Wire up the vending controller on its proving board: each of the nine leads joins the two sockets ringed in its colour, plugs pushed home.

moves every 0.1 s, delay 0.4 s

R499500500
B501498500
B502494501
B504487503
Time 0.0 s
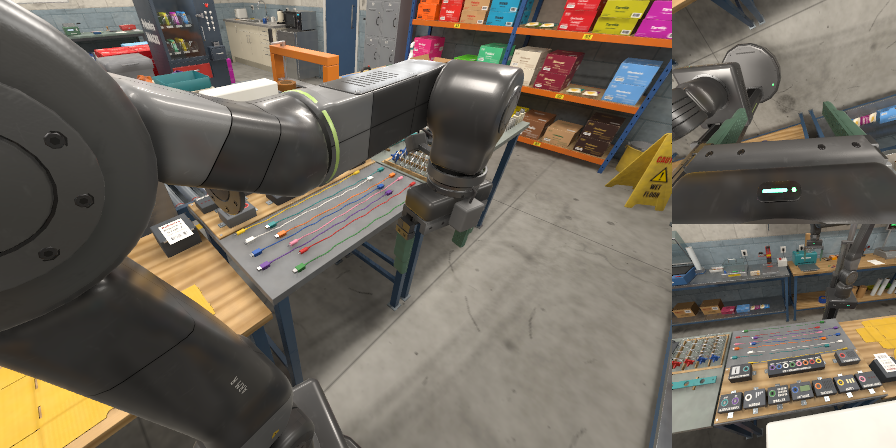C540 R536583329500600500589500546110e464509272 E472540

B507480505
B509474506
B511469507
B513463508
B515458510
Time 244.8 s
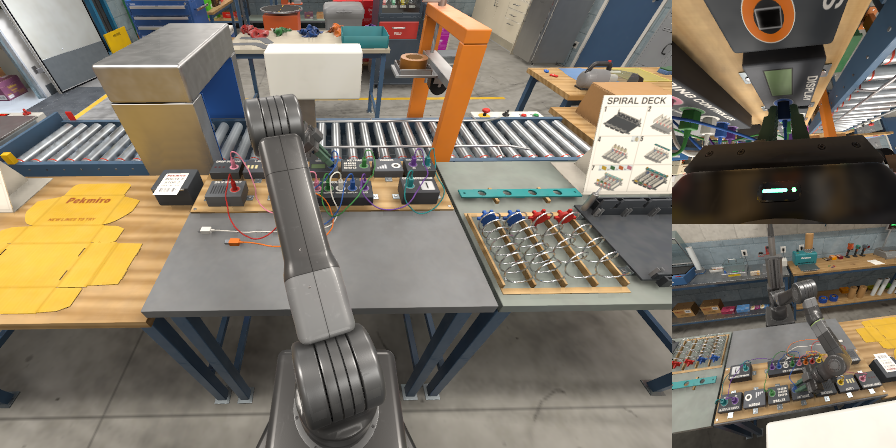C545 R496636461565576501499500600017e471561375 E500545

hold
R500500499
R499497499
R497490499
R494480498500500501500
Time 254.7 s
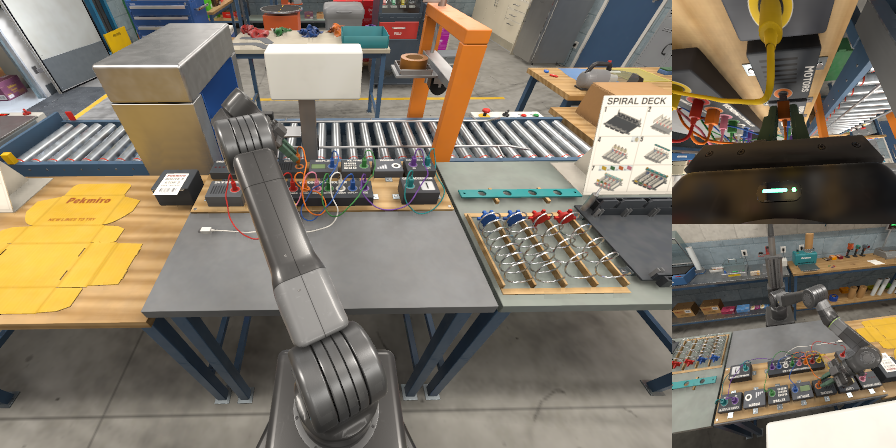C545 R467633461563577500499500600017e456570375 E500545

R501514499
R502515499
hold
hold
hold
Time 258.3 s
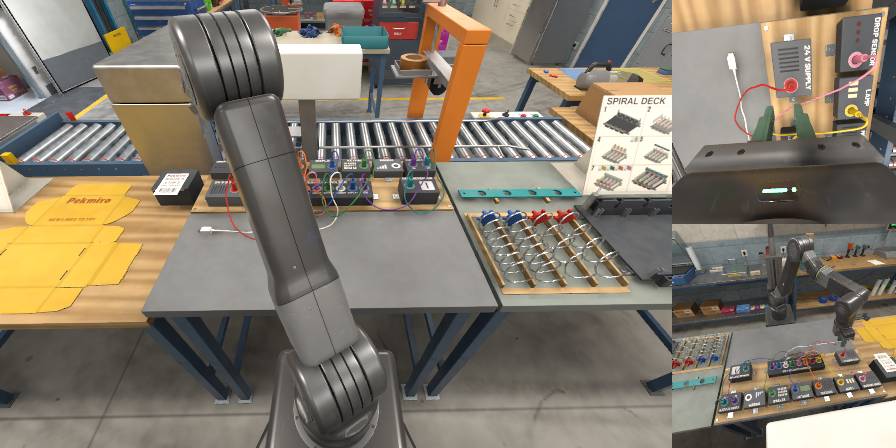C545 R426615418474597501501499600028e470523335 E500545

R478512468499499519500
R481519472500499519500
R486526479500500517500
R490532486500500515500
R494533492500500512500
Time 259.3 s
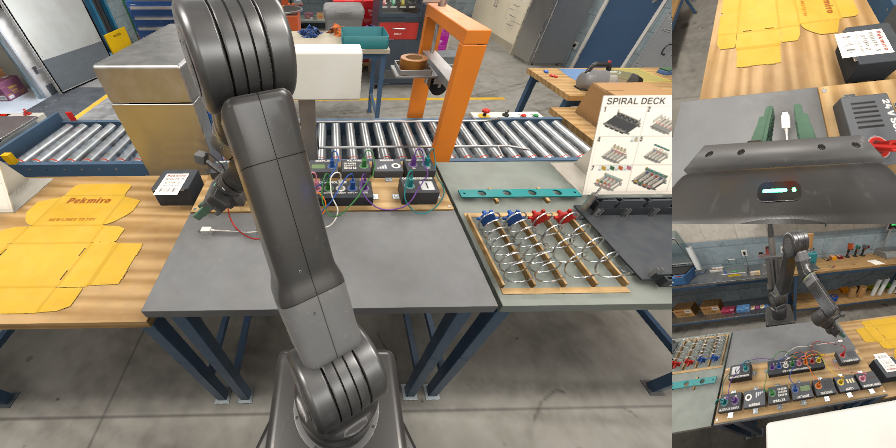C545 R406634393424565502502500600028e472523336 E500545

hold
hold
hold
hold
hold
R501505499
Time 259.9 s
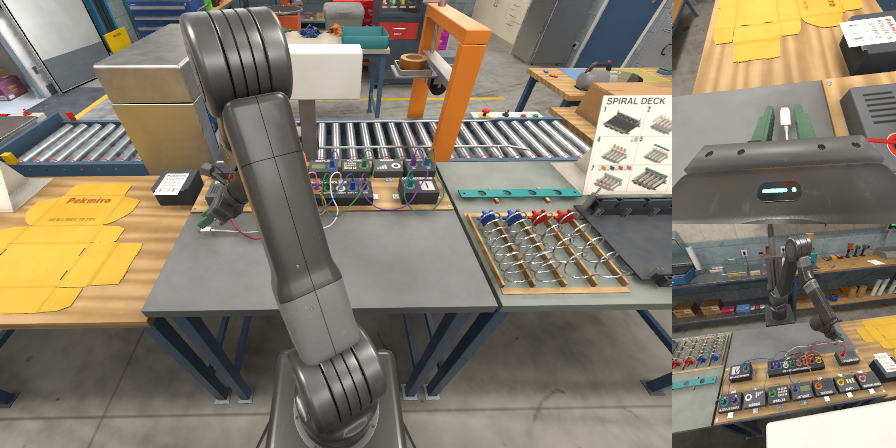C545 R406639393423564502502500600028e471525339 E500545

R501510499500499500500
R501515500
R501517500
R501514499
R501508499
R501503499
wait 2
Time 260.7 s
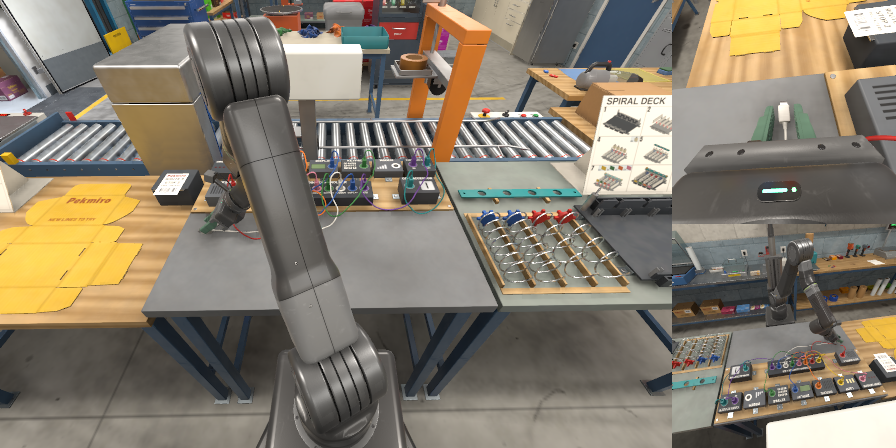C545 R407646393423564501501500600028e469529344 E500545

R500499498500500500472
hold
R501499499
hold
hold
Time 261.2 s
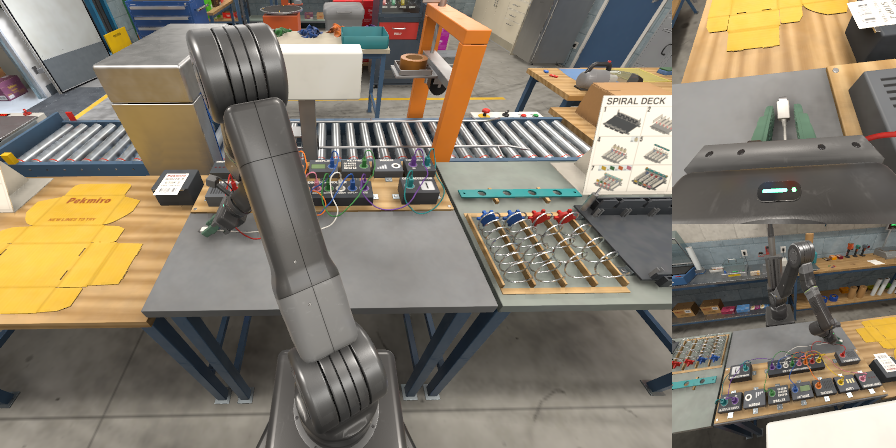C545 R406647393423564501501500600028e469529345 E500545

hold
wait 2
R502493499
R504484499
R510472499500500499500
R516462500500500498500
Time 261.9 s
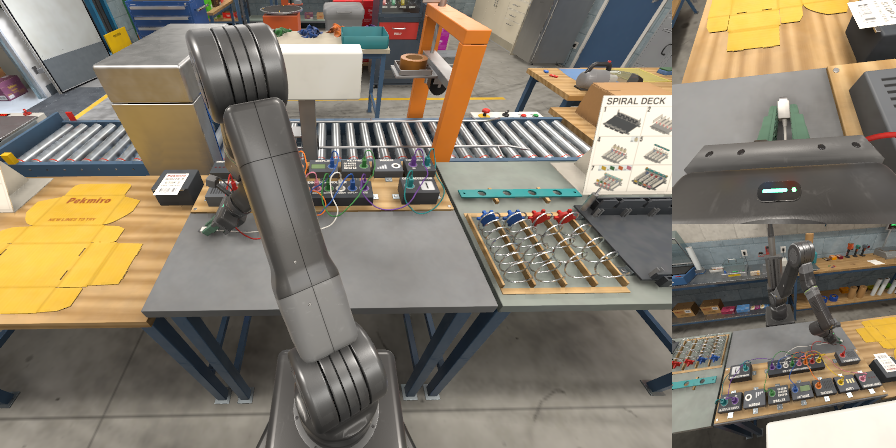C545 R406647393423564501501500600017e469529345 E500545

R526459500500500497500
R535461500500500496500
R544470500500500495500
R550479499500500493500
R553487500500500492500
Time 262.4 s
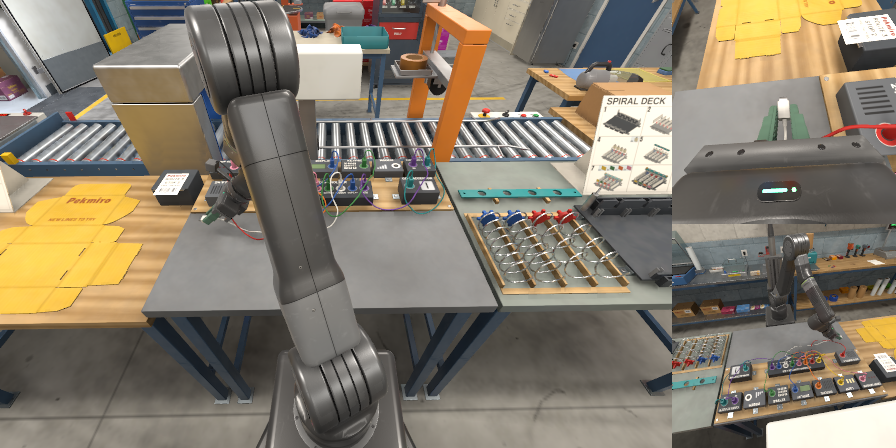C545 R414632393425567501501500600017e476521334 E500545

R555492500500499490500
R556494500500499489500
R557495500500500488500
R558495500500500486500
R557495500500500485500
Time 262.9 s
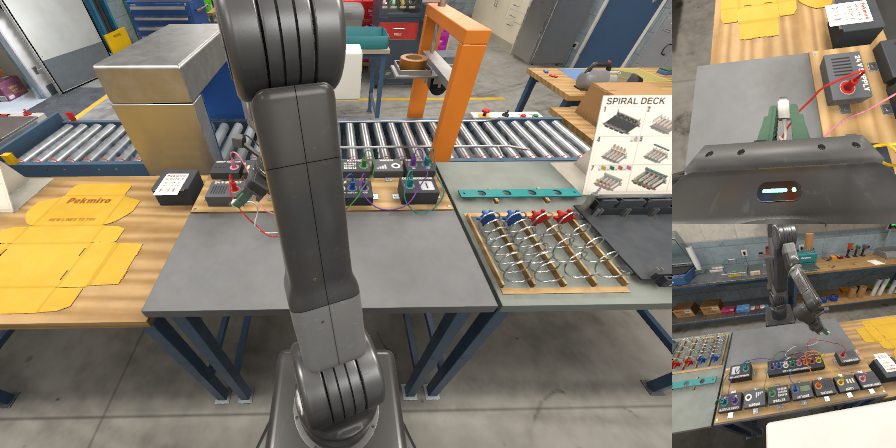C545 R441621393435576501501500600017e487514323 E500545

R557495500500499484500
R558494501500499483500
R559494501501500481500
R559494501501500480500
R559494500500499481500
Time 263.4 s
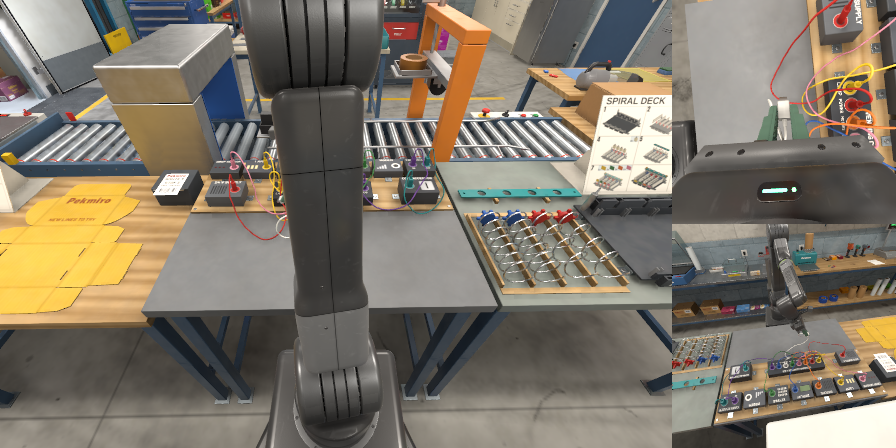C545 R472618393456590500501500600017e494511316 E500545

R559494501500499481500
R559493501500500480500
R558493501500500480500
R558493504500499480500
R557493509500499481500
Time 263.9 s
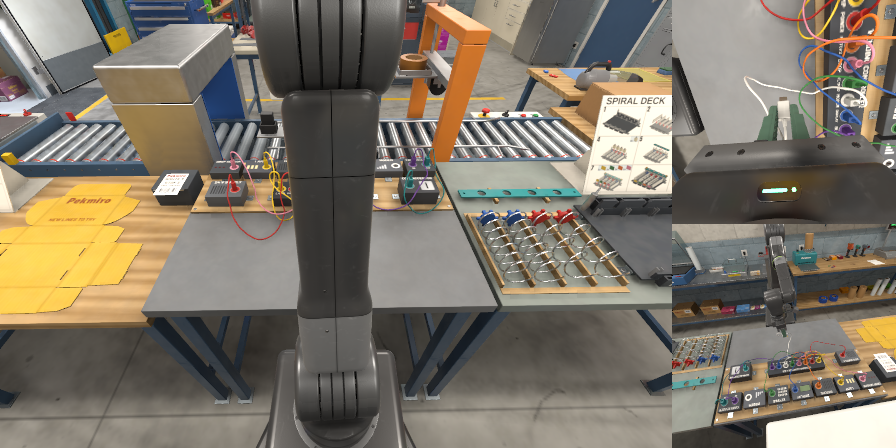C545 R505614393490599500500500600017e497511313 E500545

R552493520501500482500
R545494531501500482500
R532496543500499483500
R519497551500499485500
R510499554500499486500
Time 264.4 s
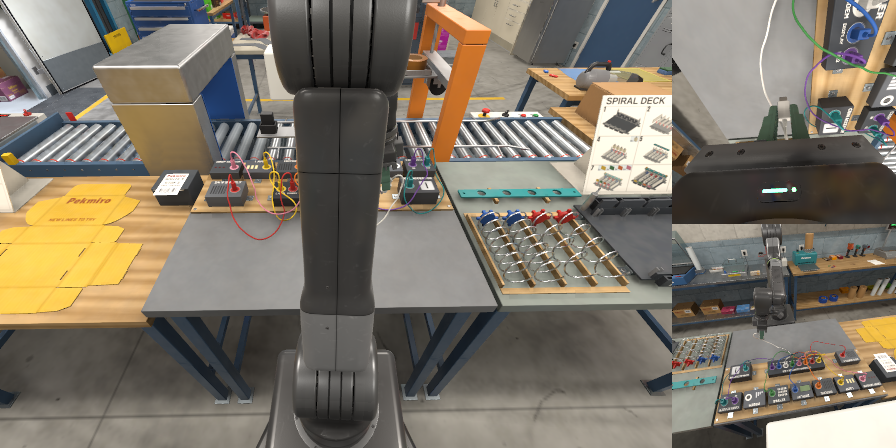C545 R536610398525597500500500600017e500512318 E500545

R506499555501499488500
R505499555501500489500
R505500554501500490500
R504502554500499492500
R504505552500499493500
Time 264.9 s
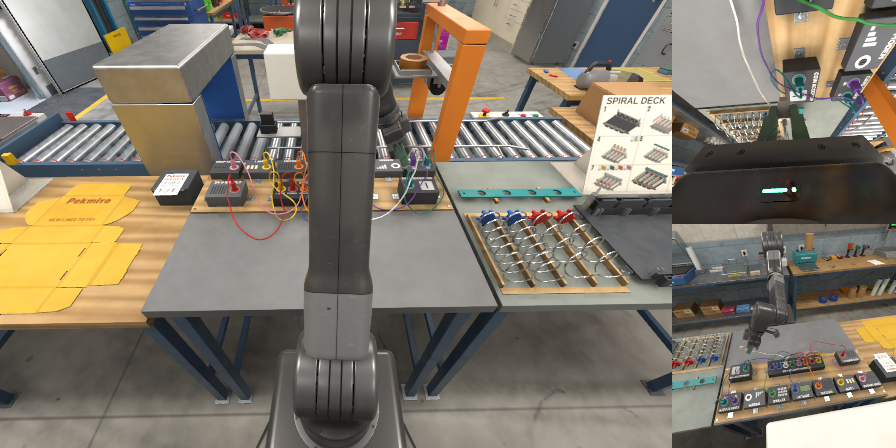C545 R547608424550587500500500600017e500522341 E500545

R503516547501500494500
R503527539501499496500
R502533526501499497500
R501534514
R500529505
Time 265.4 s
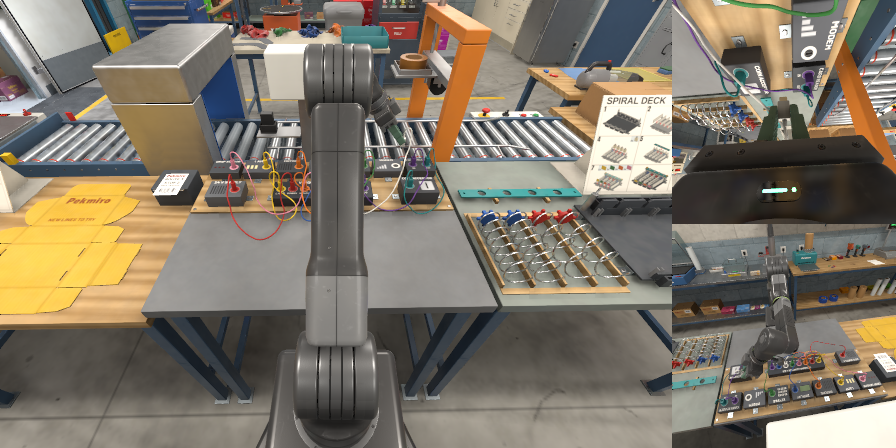C545 R550612453562578500500500600017e499542366 E500545

R500523501500500500500
R500516499
R500510499
R500503499
R499500499
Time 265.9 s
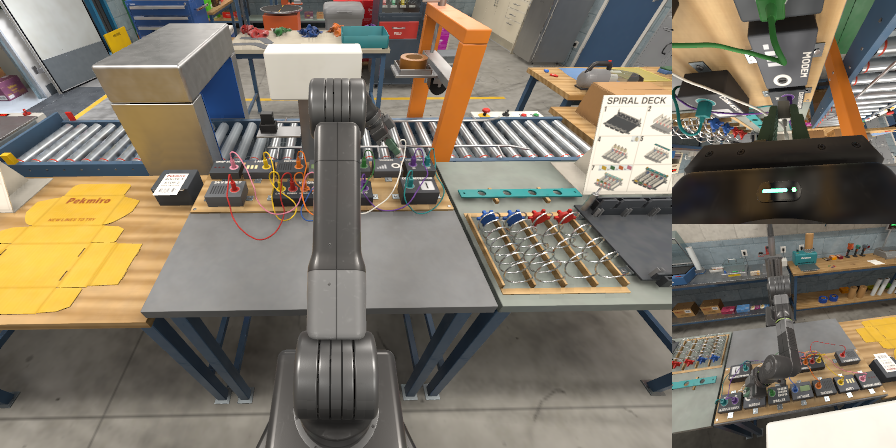C545 R551628461564577500499500600017e499554375 E500545

hold
hold
hold
hold
hold
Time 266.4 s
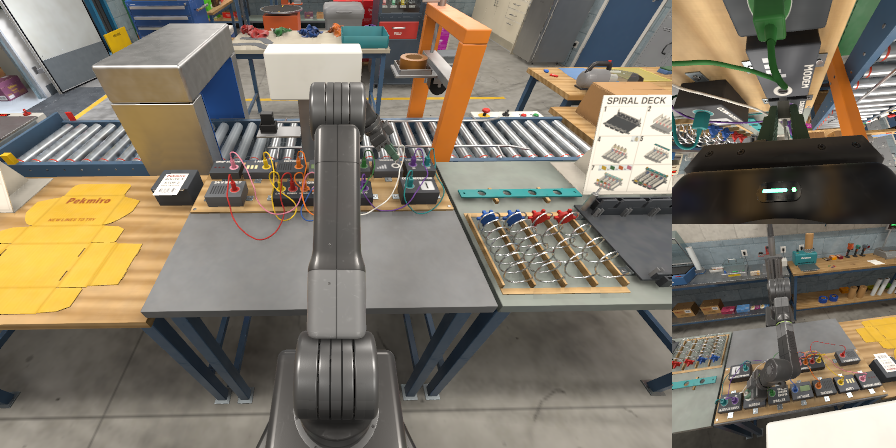C545 R551631461564577500500500600017e499555376 E500545

R500499498
hold
hold
hold
hold
R499499499
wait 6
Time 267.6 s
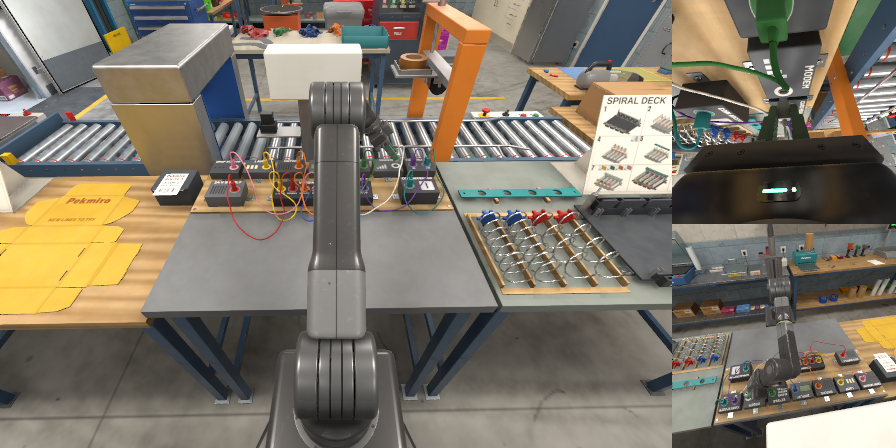C545 R550631461564577500500500600017e499555376 E500545

R501503500
R502507500
R502508500
R501506499
R500506499
R500509499
R500513499
R501516499
R501515499
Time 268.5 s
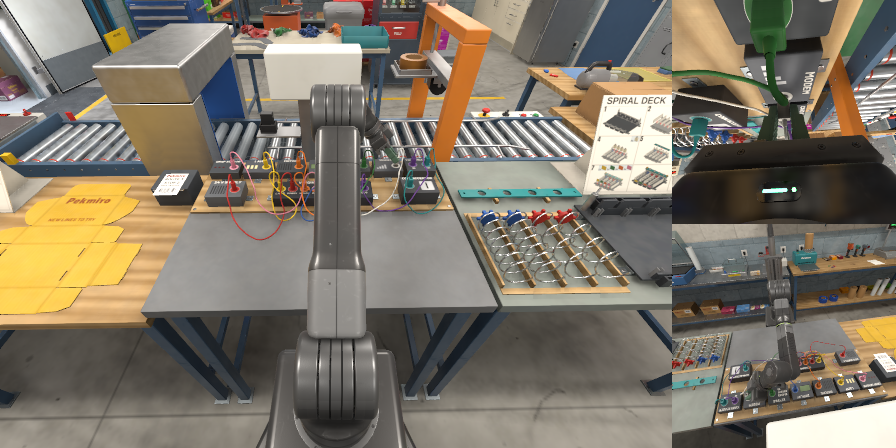C545 R551634462564577500499500600017e500557377 E500545

hold
hold
hold
R500504499500500501500
R500498499500500500500
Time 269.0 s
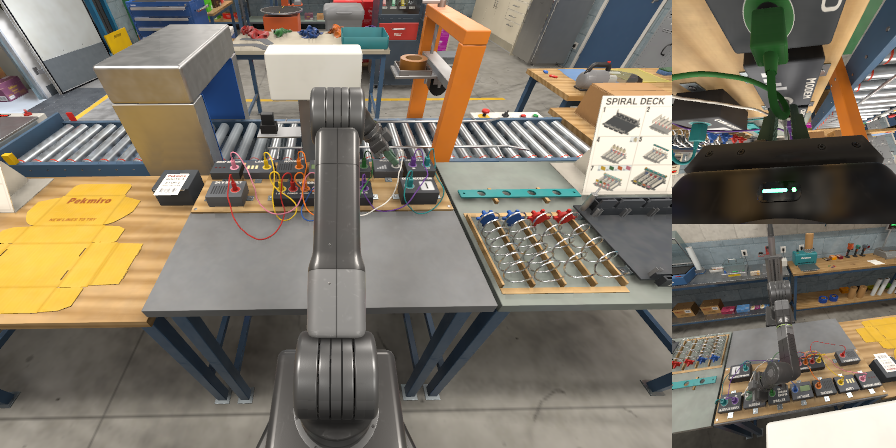C545 R551636462566575501500500600017e500558379 E500545

R500497499
hold
hold
hold
R499497499501500499511
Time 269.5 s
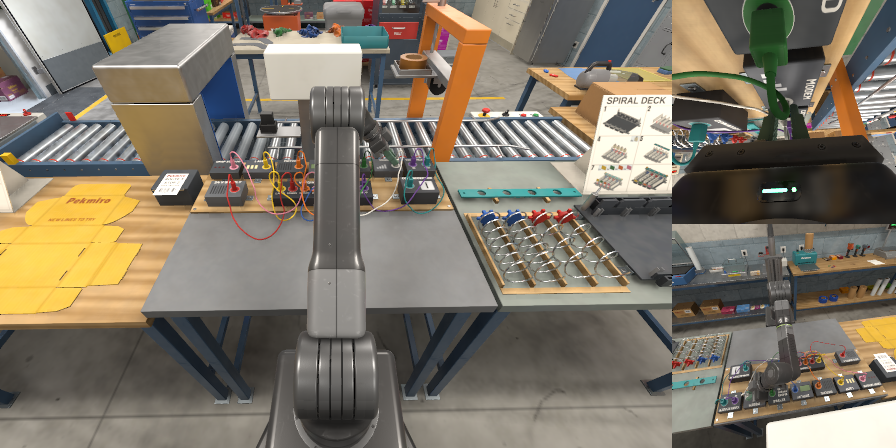C545 R551636462565576500500500600017e499558378 E500545

hold
R499497499500500500500
hold
R499497499
R498491499
R494481498
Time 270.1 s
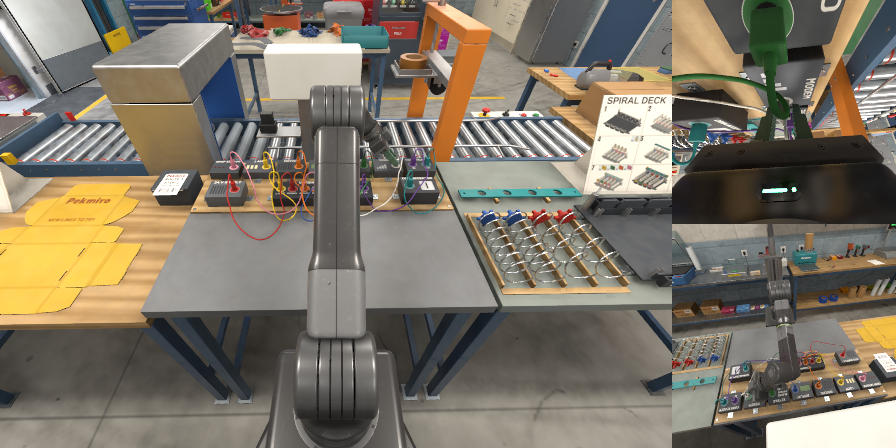C545 R551635462565576501500499600028e499557377 E500545

R489469498
R482461496
R475459492
R468463486500500500540
R462471481500500500540
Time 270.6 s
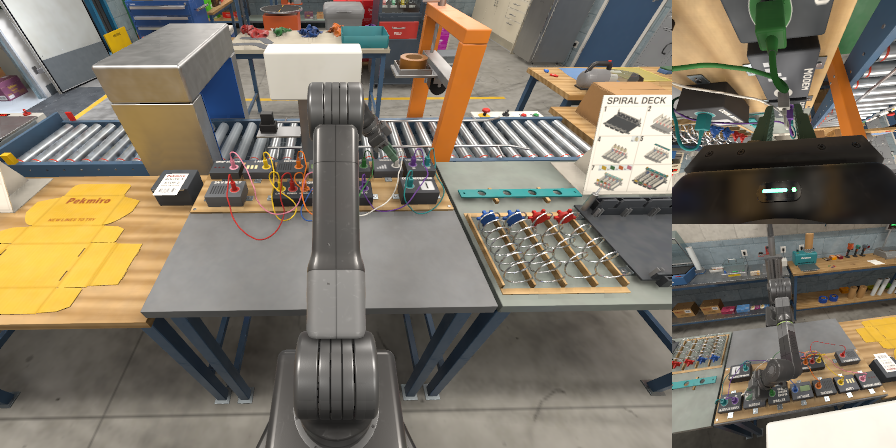C545 R548627461565576501500500600028e498554375 E500545

R458480477500500500540
R457489474500500500540
R456494472500500500540
R455496472500501500540
R456497472500501500528
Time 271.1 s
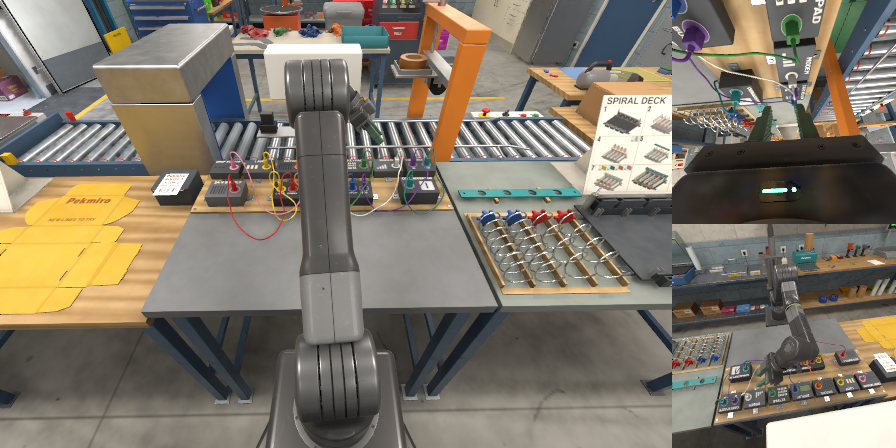C545 R530610454565576501499499600055e489542365 E500545

R456497472
R456497472
R456497472
R456497472
R456497472
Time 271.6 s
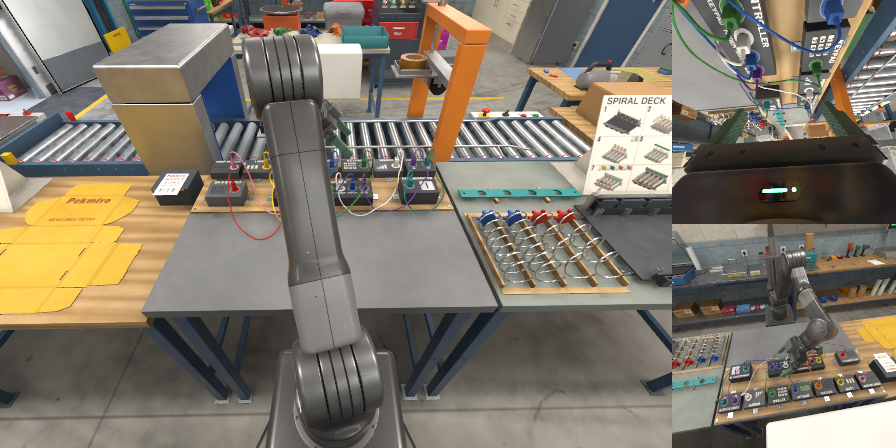C545 R505608439566575501500499600110e478533353 E500545

R456497472
R457496473
R457497473
R456497472
R456497472
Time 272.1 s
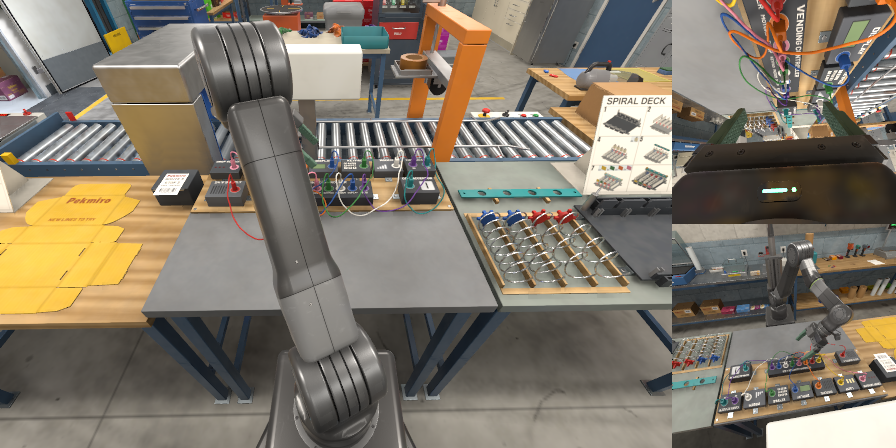C545 R480607424566575501500499600110e468528343 E500545

R457497472
R457497472
R457497472
R457497472
R457496472
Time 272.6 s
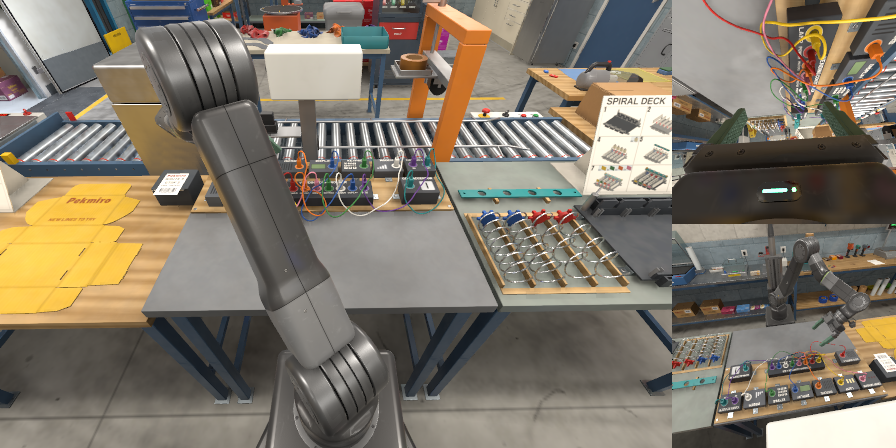C545 R455605410566575501500499600110e459527335 E500545

R457497472
R458497474
R463497476
R470497480
R479498485
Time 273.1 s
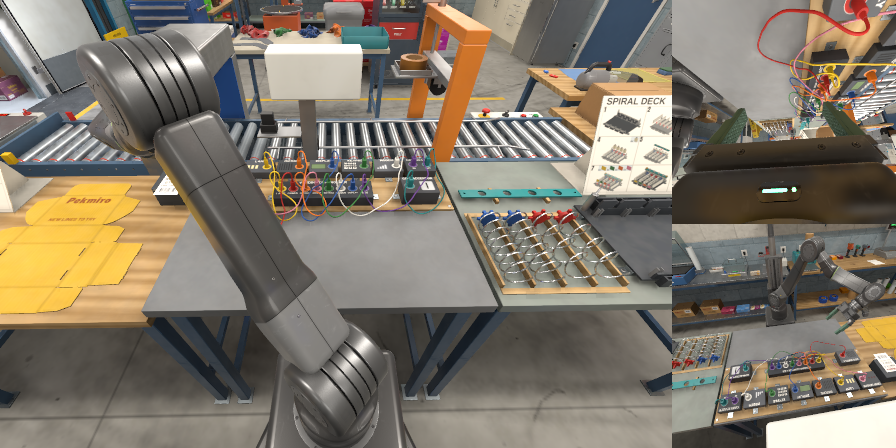C545 R430604395566575501500499600110e448529328 E500545

R487499491
R494499495
hold
R501499499
hold
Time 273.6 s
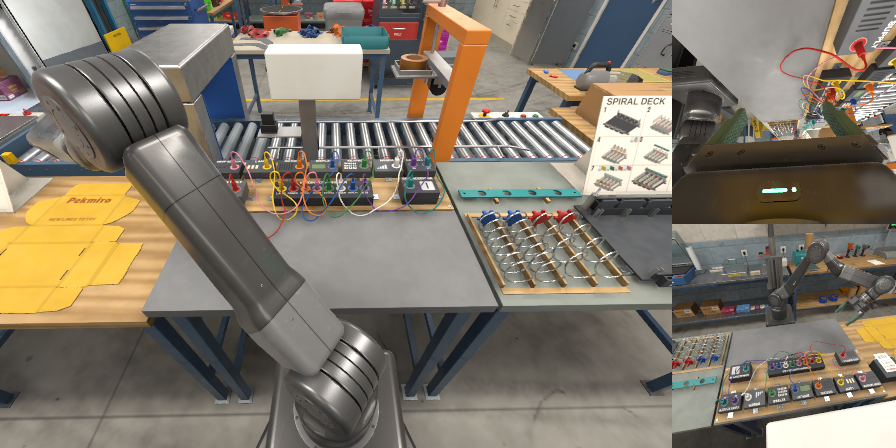C545 R415603386566575501500499600110e441532325 E500545

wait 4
R502500499
hold
hold
R501499500
hold
hold
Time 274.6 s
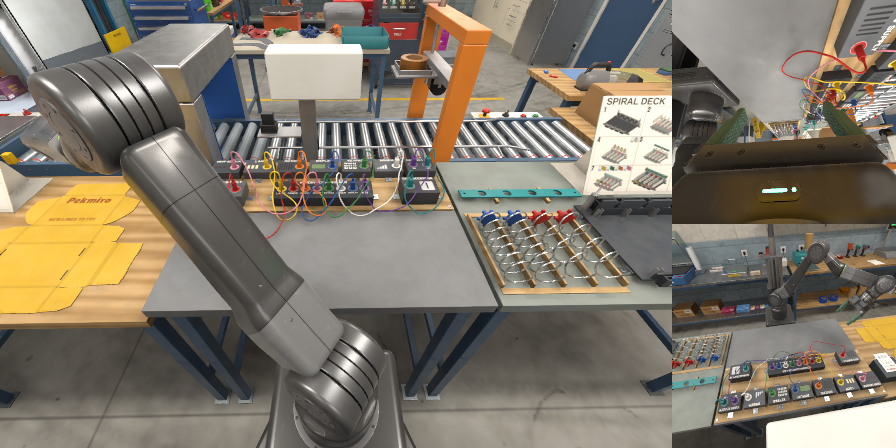C545 R415603385566575501500499600110e440532325 E500545

hold
hold
hold
hold
hold
hold
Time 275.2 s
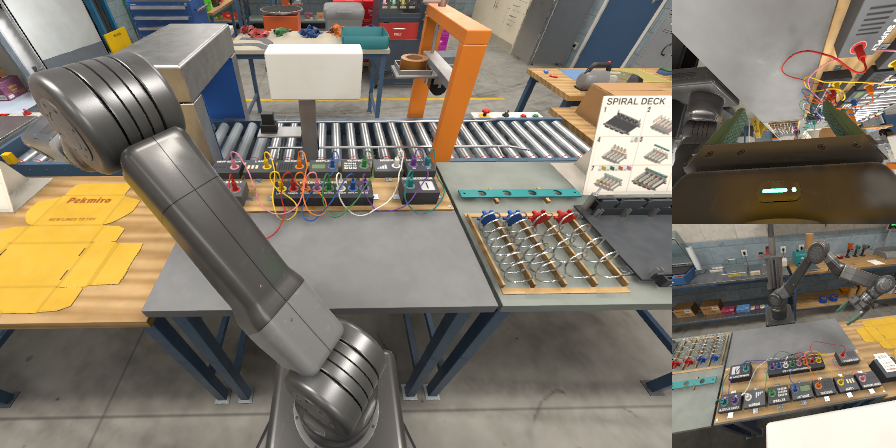C545 R415603386566575501500499600110e440533325 E500545

hold
hold
hold
hold
hold
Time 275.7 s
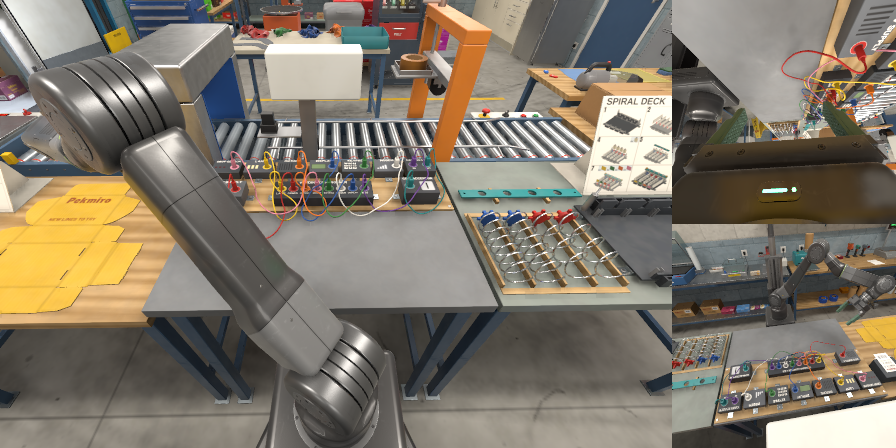C545 R415603386566575501500499600110e440533325 E500545

done
